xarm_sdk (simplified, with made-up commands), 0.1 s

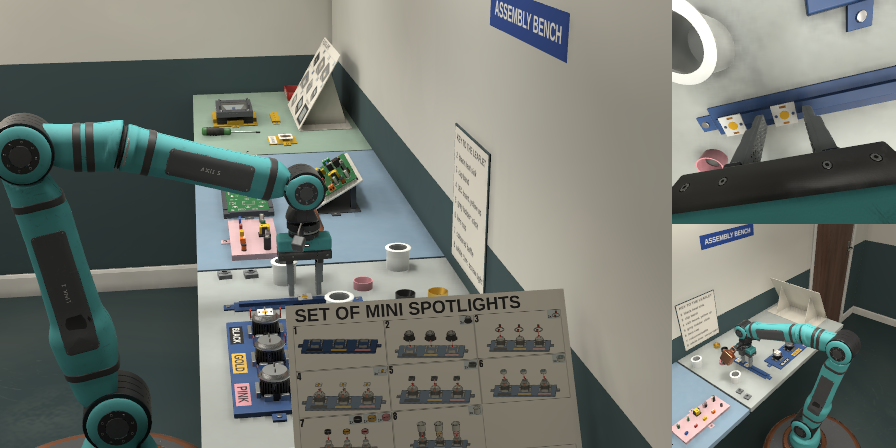R 467 -7 32, 0 0 -100, -100 8 0, 46. Base. Camera 118 -1952 858, 20 92 -33, 98 -21 -1
arm.set_servo_cartesian([467.4, -6.6, 32.0, -180.0, 0.0, -94.5])
arm.set_gripper_position(354)
base.move(0.0, 0.0, 0.0)

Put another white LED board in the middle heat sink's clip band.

arm.set_servo_cartesian([467.3, -6.5, 23.0, -180.0, 0.0, -94.5])
base.move(0.1, 0.2, 0.0)
